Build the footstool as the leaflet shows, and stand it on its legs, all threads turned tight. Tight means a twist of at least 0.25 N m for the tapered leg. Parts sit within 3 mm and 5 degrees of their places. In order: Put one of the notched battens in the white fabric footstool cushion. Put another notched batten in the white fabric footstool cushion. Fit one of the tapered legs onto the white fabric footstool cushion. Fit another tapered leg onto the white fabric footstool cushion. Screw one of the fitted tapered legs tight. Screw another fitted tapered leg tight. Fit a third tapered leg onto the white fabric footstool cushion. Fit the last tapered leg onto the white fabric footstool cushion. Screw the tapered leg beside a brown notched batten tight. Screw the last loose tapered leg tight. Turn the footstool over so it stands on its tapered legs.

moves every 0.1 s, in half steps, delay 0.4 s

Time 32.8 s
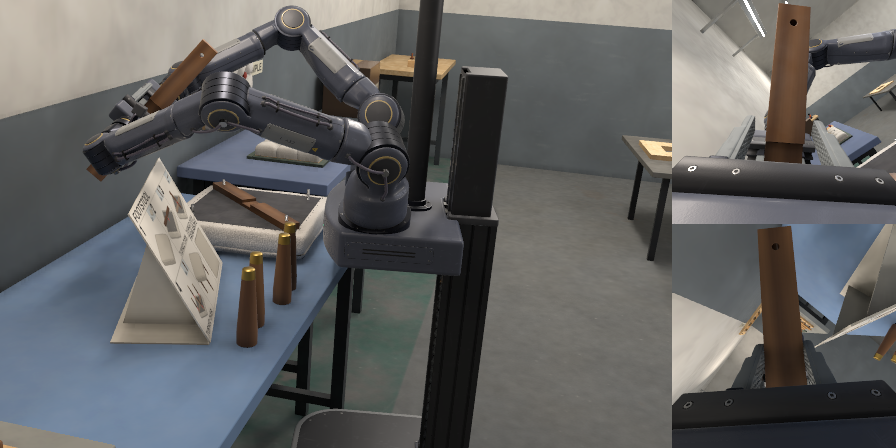C519 R394603697471537412576565502044e476549778 L407586697533463587576565499066e455572623

R545548605552452516500 L493490462500496500500
R545550605552452521500 L496482467500496500500
R548550596549452527500 L497482477500496500500
R552554589548450531500
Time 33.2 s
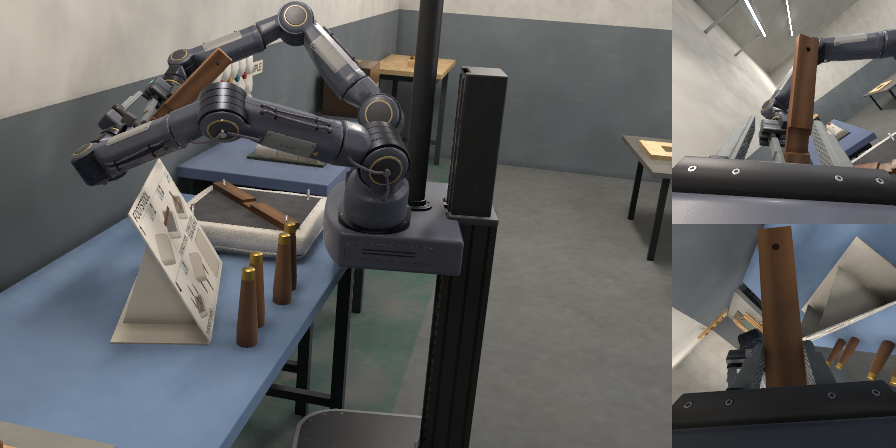C519 R400609713487557419569564534044e479546778 L404589687532463587576565500066e454576621

R559558577544452533500
R563560567542452537500
R571562554538452541500
R576566543535450544500
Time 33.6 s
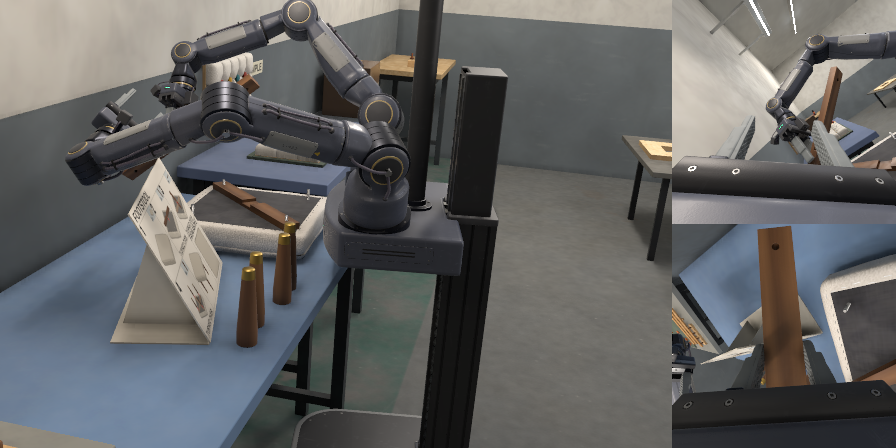C519 R409620733499581442540554574044e482543778 L402586681529463588576565502066e455576617

R578564533528454543500
R581566524525454545500
R578562519520456545500
R576560514515458544500
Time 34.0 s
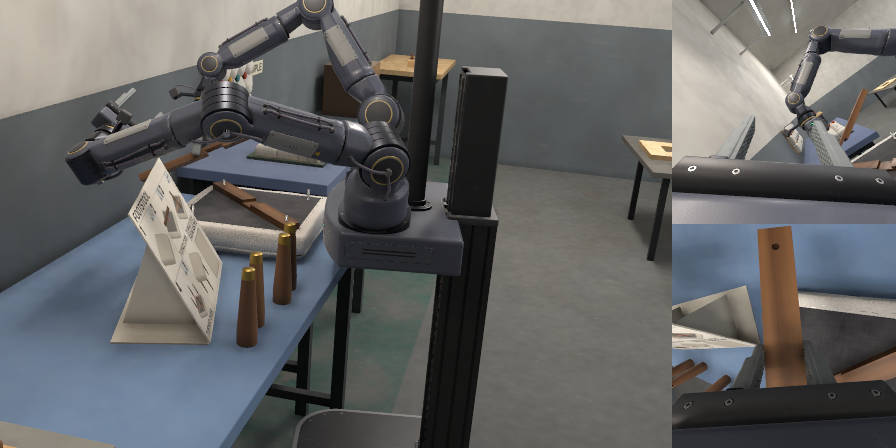C519 R422633746489593465497535594044e492536780 L402586681530463588576565502066e456575617

R562550511510466535500
R548538509507474527500
R527522504503486517500
R513508501
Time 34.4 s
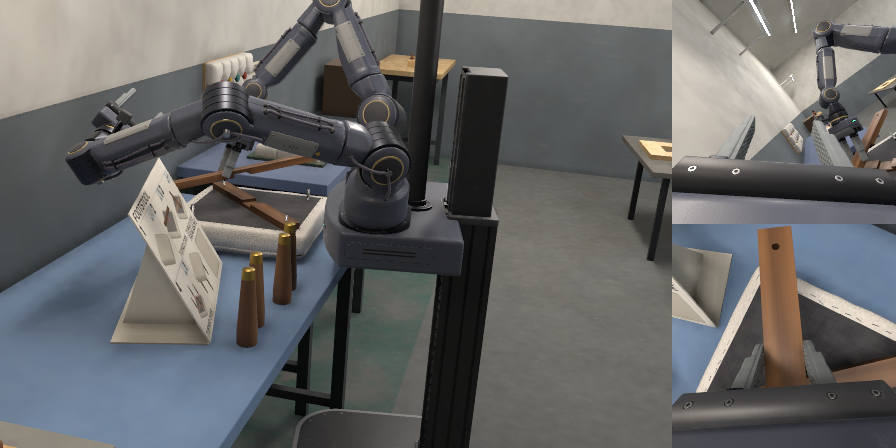C519 R437647751468591473458512590044e502532785 L402586681530463588576565502066e455576617

hold
hold
R501498499 L504498499
hold
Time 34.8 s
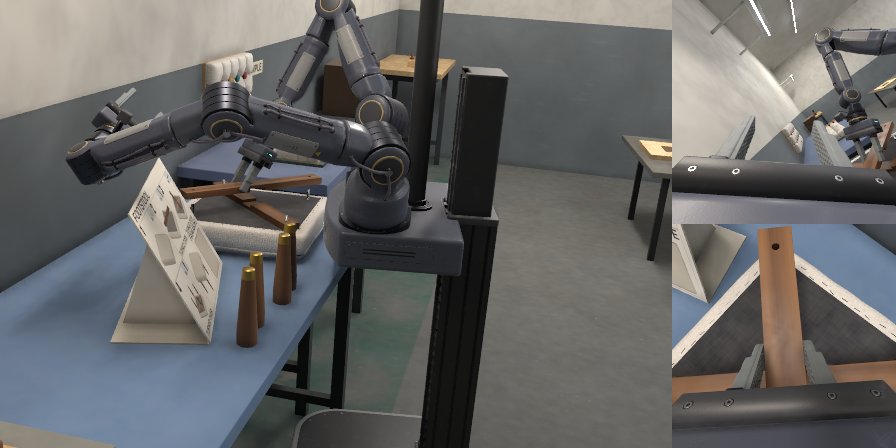C519 R446654753456585470443500582044e504536793 L402586682529463588576565502066e455576617

R501500499
R500506497
R500512497
R501518499
